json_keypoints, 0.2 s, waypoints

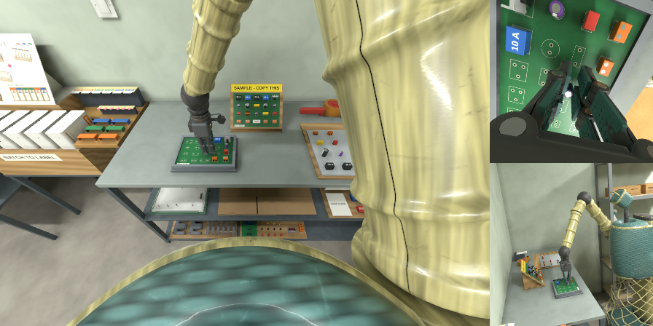R 644 108 59, 0 -1 -100, -100 7 0, 12. Base. Camera 128 -6 554, 65 -5 -76, -7 -100 0
{"arm": {"points": [645.0, 109.6, 179.2, 660.5, 107.3, 59.1, 628.5, 109.7, 59.2]}, "base": [0.0, 0.0, 0.000]}

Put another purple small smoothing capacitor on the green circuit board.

{"arm": {"points": [644.1, 110.6, 173.6, 653.9, 108.7, 53.5, 633.5, 110.2, 53.6]}}
